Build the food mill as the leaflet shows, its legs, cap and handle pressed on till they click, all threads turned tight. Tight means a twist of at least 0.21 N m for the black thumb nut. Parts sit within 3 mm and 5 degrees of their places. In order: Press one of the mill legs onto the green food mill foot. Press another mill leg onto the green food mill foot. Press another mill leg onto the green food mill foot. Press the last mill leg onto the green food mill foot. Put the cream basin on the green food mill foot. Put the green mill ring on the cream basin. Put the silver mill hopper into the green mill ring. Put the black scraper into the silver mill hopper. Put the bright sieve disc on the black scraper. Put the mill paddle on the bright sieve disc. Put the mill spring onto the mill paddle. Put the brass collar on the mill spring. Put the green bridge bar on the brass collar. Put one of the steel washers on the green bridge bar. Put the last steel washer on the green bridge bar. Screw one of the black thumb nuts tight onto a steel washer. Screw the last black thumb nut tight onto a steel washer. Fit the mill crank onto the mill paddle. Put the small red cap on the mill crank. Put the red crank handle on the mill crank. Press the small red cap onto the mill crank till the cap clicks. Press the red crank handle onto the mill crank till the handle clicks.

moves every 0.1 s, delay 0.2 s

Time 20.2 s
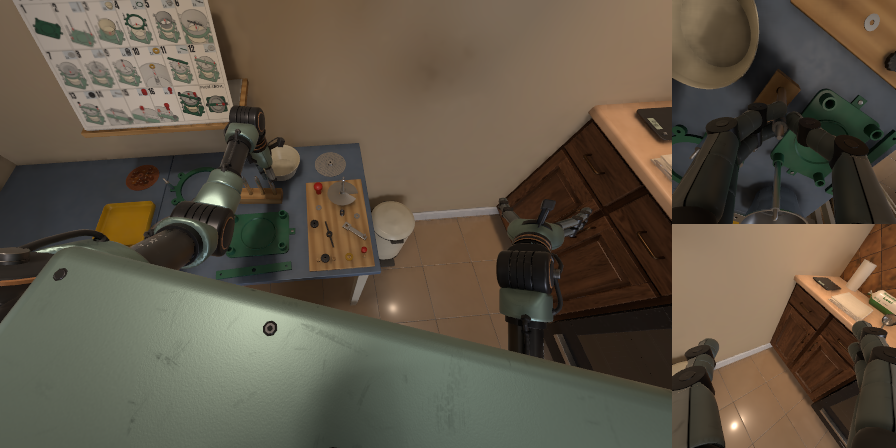C562 R615623326561533572578461451126t500425646i512574647m488574647e571622207 L443669384500600501557501418001t500510644i512495645m488489646e434609303 E513563

L474488454
L472492453
L472495453
L472497452
L473499453500499499500
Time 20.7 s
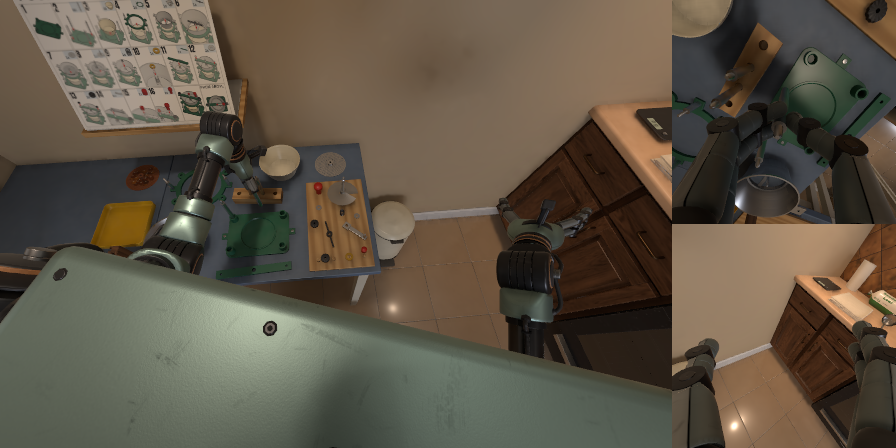C562 R615623326561533572578461451126t500425646i512574647m488574647e571622207 L430661363500600501556501417001t500510644i512495645m488489646e413615283 E513563

L473502453
L473506453
L474509455499499500500
L481512466
L487514477
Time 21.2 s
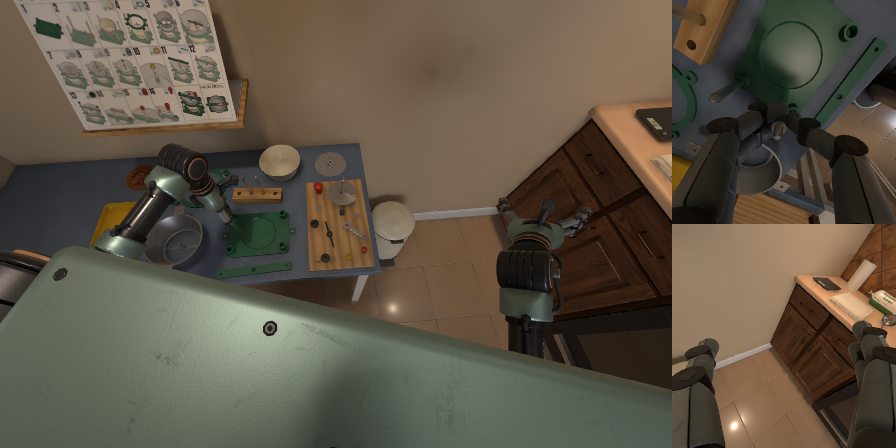C562 R616623326561533572578461451126t500425646i512574647m488574647e572623208 L416663338500600502556501417001t500510644i512495645m488489646e383599263 E513563

L494509489
Li500503499m500511496
hold
hold
L500502499501499502500
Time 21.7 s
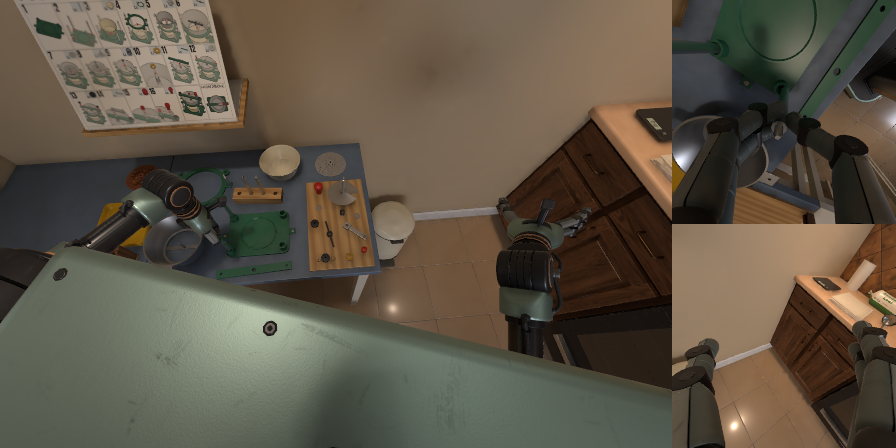C562 R616623326561533572578461451126t500425646i512574647m488574647e571623208 L411668330500600501557501418001t500510644i512495646m488489646e378593259 E513563

L500506500503499504500
L501506500
L501505499
L500504499
L500504499
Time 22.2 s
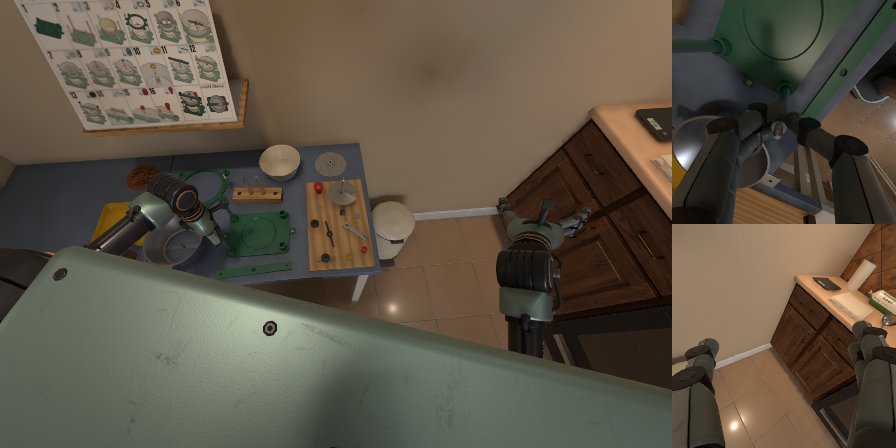C562 R616623327561533572578461451126t500425646i512574647m488574647e571623208 L411670331497600503558505418001t500510644i512495646m488489647e381598257 E513563

L500504499
L501504499
L501503499t500493498i500501500m500510496
L501503499t500495498i500500501m500509496
L500502499
